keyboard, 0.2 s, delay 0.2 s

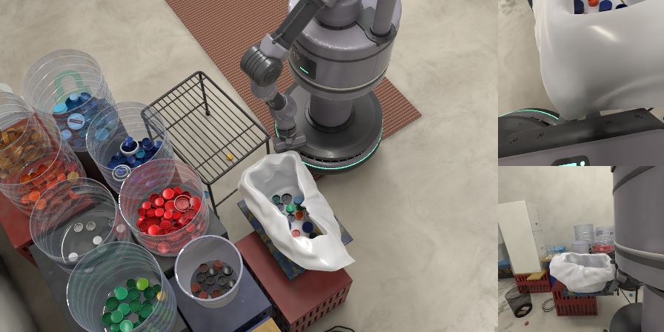R 73 1897 971, 15 88 -45, -95 0 -31, 14. Camera 2199, -4 89 46, 100 5 0

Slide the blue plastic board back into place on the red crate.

> a1 f1 s12
